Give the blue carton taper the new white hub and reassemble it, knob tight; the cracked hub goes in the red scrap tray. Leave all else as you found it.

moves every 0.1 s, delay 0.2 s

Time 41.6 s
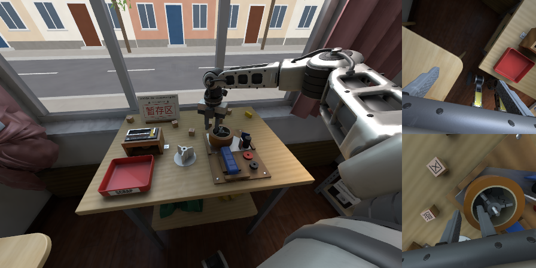C540 R512592367500600500593500462031e568521326 L385540297500600500591500543110e385497225 E475540

hold
R501500500
R501500500500500500479
R500500500
hold
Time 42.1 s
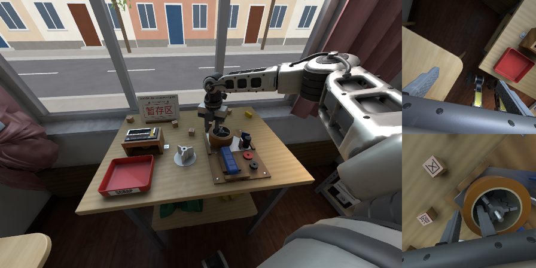C540 R512595367500600500593500463031e568523326 L385540297500600500591500543110e385497226 E475540

hold
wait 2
R500488500
R500475500
R500465500
R502462499
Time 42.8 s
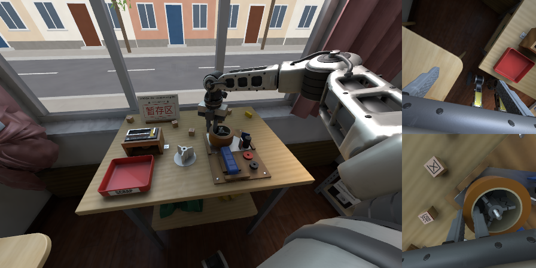C540 R512592367500600500593500463016e569522326 L385540297500600500591500543110e385497225 E475540

R511464499
R523469498
R536481496
R545492495e536499484
R551498494e539501480
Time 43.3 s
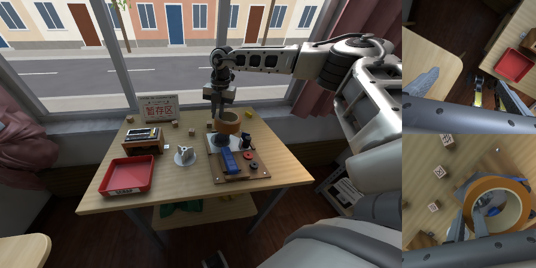C540 R518574367500600500593500463016e574516324 L385540297500600500591500543110e385497226 E475540

R553499494
R553500494
R553501494
R549504494
R543510495
